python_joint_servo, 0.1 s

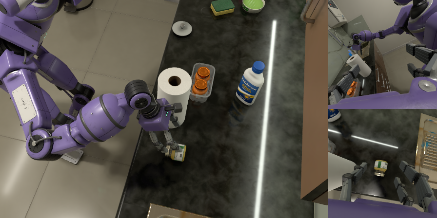R joints 83 66 -24 99 -115 94 31, 712 -240 156, 48 7 -88, 15 -99 0, 89. L joints 35 58 56 131 -38 88 -30, 317 208 333, 9 -96 -26, -98 -3 -21, 128. Torso joints 392. Camera 825 -769 1242, -14 49 -86, 94 35 4
right.servo_j([1.447, 1.147, -0.422, 1.724, -2.012, 1.637, 0.545])
right.gripper.move(0.089)
left.servo_j([0.603, 1.017, 0.982, 2.293, -0.658, 1.533, -0.525])
left.gripper.move(0.128)
torso.move(0.392)

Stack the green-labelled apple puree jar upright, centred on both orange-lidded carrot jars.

right.servo_j([1.469, 1.118, -0.472, 1.645, -1.952, 1.718, 0.504])
left.servo_j([0.603, 1.017, 0.981, 2.292, -0.658, 1.533, -0.526])
